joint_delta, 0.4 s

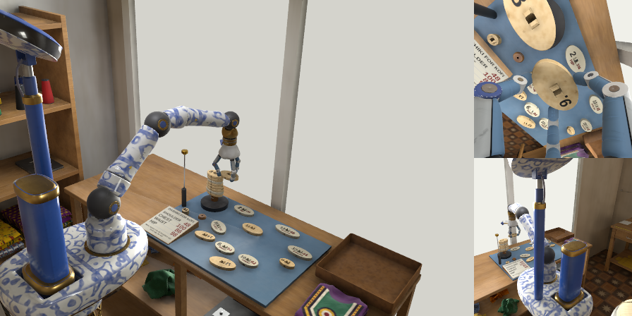R joints -6 45 -27 62 19 76 42, 634 -79 1064, 1 0 -100, 51 -86 1, 64, tips 0 -40 147, 35 20 147, -34 20 146. Torso joints 579. Base. Camera -687 -1182 1960, 70 57 -43, 64 -77 4

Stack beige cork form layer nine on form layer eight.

R502500501500501500498485t500505499i492494499m505497499 B517564500
